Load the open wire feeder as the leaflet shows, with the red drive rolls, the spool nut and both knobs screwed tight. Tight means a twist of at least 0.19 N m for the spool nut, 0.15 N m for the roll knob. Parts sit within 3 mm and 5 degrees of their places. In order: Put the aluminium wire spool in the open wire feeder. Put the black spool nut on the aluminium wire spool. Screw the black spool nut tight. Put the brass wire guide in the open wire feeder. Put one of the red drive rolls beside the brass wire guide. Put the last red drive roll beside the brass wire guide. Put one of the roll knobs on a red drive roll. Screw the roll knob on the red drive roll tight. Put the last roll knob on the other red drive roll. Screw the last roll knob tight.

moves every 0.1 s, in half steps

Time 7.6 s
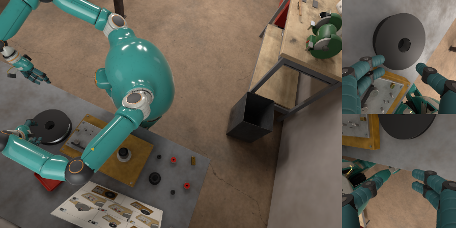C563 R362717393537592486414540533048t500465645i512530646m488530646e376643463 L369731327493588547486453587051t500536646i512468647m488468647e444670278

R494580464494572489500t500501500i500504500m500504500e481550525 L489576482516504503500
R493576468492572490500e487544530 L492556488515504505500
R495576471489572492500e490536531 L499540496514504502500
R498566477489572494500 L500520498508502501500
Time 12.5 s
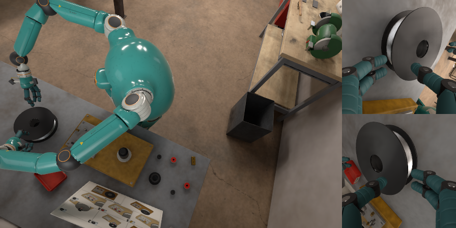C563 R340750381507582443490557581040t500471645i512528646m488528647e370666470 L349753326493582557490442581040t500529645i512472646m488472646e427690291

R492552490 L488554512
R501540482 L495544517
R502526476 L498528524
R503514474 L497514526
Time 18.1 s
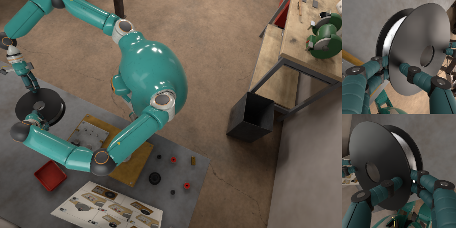C563 R362715375526581447465559573005t500497642i512519647m488519647e387653469 L383717336475581552464442573007t500509643i512484647m488486647e463668285

B443525570
R506492499 B442526572
B442526571
B444526569
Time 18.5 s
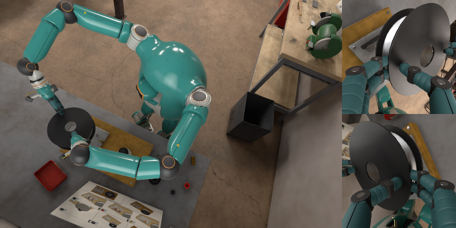C563 R400714348537581454450559563005t500497642i512519647m488519647e403653446 L429717316464581546449442563007t500509643i512484647m488486647e518668283

Lt500490496i500524488 B447524565
L499494504 B453522559
B460519550
B469515540
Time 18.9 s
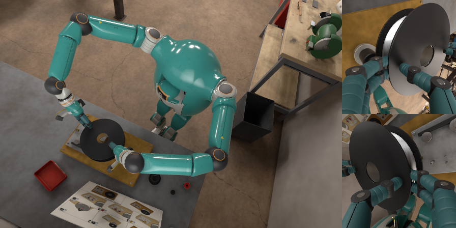C563 R434714334544581461440559554005t500497642i512519647m488519647e420653429 L468717307456581539439442554007t500509643i512484647m488486647e563668290

Lt500491496i500525488m500524487 B478511528
Ri500474487m500475488 B488506515
hold
hold
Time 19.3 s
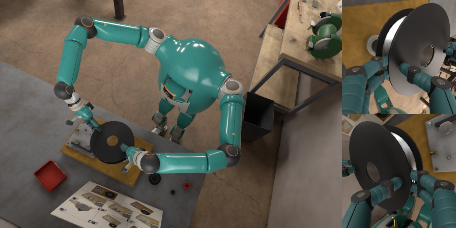C563 R441714332546581463438559551005t500497642i512519647m488519647e426653425 L476717306455581537437442551007t500509643i512484647m488486647e577668294

hold
hold
hold
R506492499
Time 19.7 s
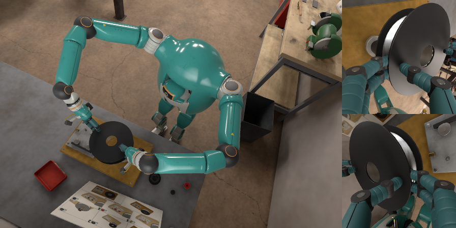C563 R440714332546581463438559551005t500497642i512519647m488519647e426653425 L476717306455581537437442551007t500509643i512484647m488486647e576668294

Lt500492497
hold
hold
hold
R513494494 L511492496
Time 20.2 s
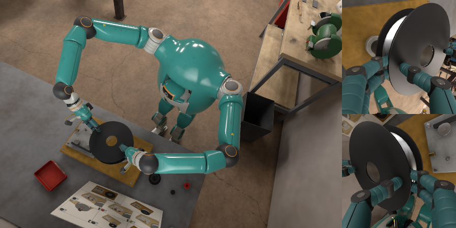C563 R440715332546581463438559551005t500497642i512519647m488519647e426653425 L476717306455581537437442551007t500509643i512484647m488486647e576668294

R522494488 L520494489
R534494482 L531496483
R543496477 L538498480498502500500
R547506476501500506500 L543506477
